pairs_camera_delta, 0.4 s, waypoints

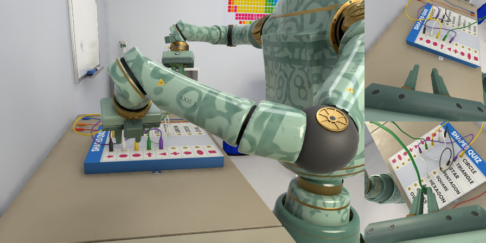R -23 -133 1093, -9 96 -26, -98 -4 20, 10. L -117 33 666, -20 51 84, 96 -7 27, 30. Base. Camera 359, 1 -97 -26

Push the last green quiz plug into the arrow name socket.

R: position x=+15 y=+96 z=+27 rotation rx=-11.4 ry=-8.8 rz=-0.1 grip=-10 | L: position x=-1 y=+1 z=+0 | base forward=+0 left=+0 turn_left=+0.0
